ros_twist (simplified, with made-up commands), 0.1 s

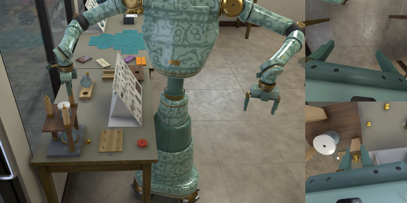R 361 -487 267, 0 0 -100, -94 -33 0, 23. L 331 420 292, 0 0 -100, 0 100 0, 110. Base. Camera 1439 136 1051, -80 -15 -58, -20 98 3

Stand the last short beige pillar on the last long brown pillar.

right_twist: {linear: {x: 0.000, y: 0.000, z: 0.000}, angular: {x: 0.00, y: 0.00, z: 0.00}}
right_gripper: {position: 0.000}
left_twist: {linear: {x: 0.000, y: 0.000, z: 0.000}, angular: {x: 0.00, y: 0.00, z: 0.00}}
left_gripper: {position: 0.110}
cmd_vel: {linear: {x: 0.000, y: 0.000}, angular: {z: 0.00}}
